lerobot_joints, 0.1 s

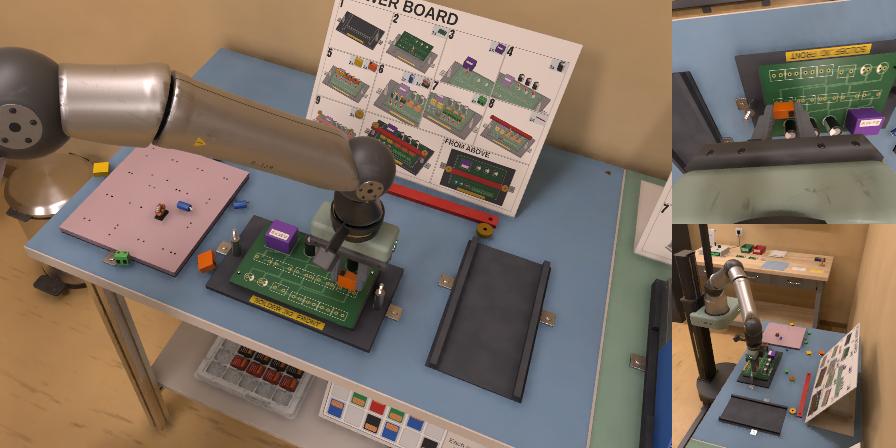R joints 37 50 -17 70 16 62 -56, 488 -465 45, 1 1 -100, -2 100 1, 28. Torso joints 504. Base. Camera -4 -616 760, 61 22 -76, 40 -91 6
{"j1.pos": 37.0, "j2.pos": 50.3, "j3.pos": -16.9, "j4.pos": 69.6, "j5.pos": 15.7, "j6.pos": 62.1, "j7.pos": -56.4, "grip.pos": 25, "t1.pos": 503.8, "forward.pos": 0.0, "left.pos": 0.0, "turn_left.pos": 0.0}

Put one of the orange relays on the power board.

{"j1.pos": 37.2, "j2.pos": 50.8, "j3.pos": -16.8, "j4.pos": 69.6, "j5.pos": 15.8, "j6.pos": 61.8, "j7.pos": -56.2, "grip.pos": 0, "t1.pos": 503.8, "forward.pos": 0.0, "left.pos": 0.0, "turn_left.pos": 0.0}
